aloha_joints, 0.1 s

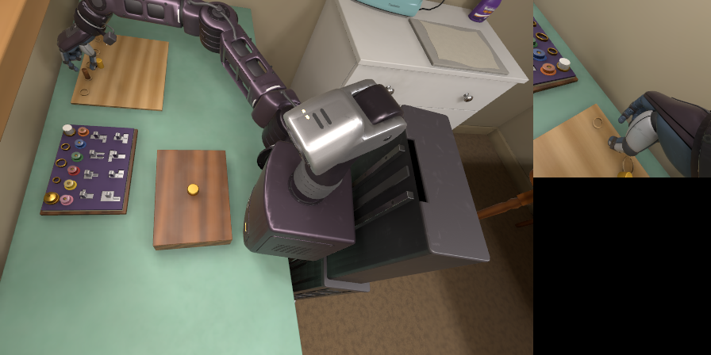R joints 101 55 -105 61 114 -54 -27, 609 -355 880, -1 0 -100, 90 45 -1, 15, tips 13 20 104, 13 59 105, 5 37 62, -8 34 55, -18 33 50. Torso joints 524. Base. Camera 195 201 1490, -16 -47 -87, -97 -9 23
[1.759, 0.967, -1.825, 1.068, 1.985, -0.951, -0.469, 0.19, 0.013, 0.020, 0.104, 0.013, 0.059, 0.105, 0.005, 0.037, 0.062, -0.008, 0.034, 0.055, -0.018, 0.033, 0.050, 0.524, 0.000, 0.000, 0.000]

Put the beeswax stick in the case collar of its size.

[1.727, 0.982, -1.824, 0.969, 1.948, -0.913, -0.408, 0.18, 0.013, 0.020, 0.104, 0.013, 0.058, 0.105, 0.005, 0.036, 0.062, -0.008, 0.034, 0.055, -0.018, 0.033, 0.050, 0.524, 0.000, 0.000, 0.000]
